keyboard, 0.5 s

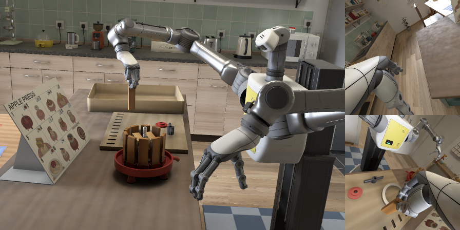R -158 397 1632, 0 100 0, 57 0 -82, 5, tips 17 38 134, 26 60 136, 8 60 135, -11 46 60. L 130 414 772, 0 100 0, 92 0 38, 104, tips 9 10 133, 25 -112 135, 6 -113 135, -11 -113 131. Camera 625, 2 31 95, 100 -6 0

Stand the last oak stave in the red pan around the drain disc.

R> d46 r29 s105 q21 x5
